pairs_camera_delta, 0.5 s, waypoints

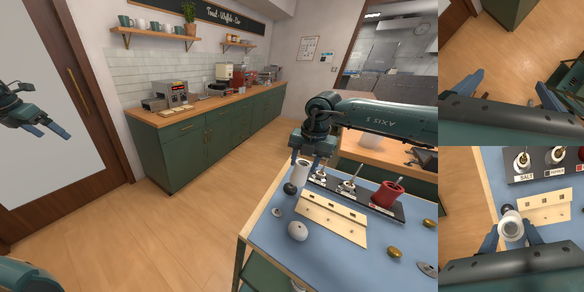R 282 63 491, 12 78 62, 79 30 -53, 49. L -590 -40 515, 8 60 80, 98 8 -16, 110. Base. Camera 1312, 0 -86 -51

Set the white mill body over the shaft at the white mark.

R: position x=+142 y=-106 z=+24 rotation rx=+0.5 ry=-0.2 rz=+0.3 grip=-10 | L: position x=+0 y=+0 z=+0 | base forward=+0 left=+0 turn_left=+0.0
